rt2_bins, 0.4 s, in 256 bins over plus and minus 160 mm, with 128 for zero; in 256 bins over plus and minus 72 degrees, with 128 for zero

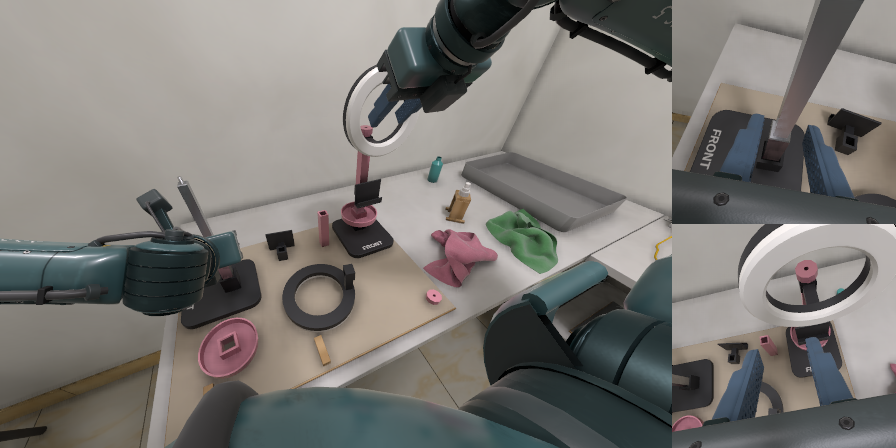R 413 -257 372, 71 1 -71, 1 -100 0, 39. L 466 62 162, 81 0 -59, 0 -100 0, 36. Base. Head -24 40. Camera 107 -34 465, 70 -31 -64, -40 -92 0

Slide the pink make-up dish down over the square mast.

0 128 128 128 128 128 128 164 91 131 147 126 133 146 139 128 128 128 128 128
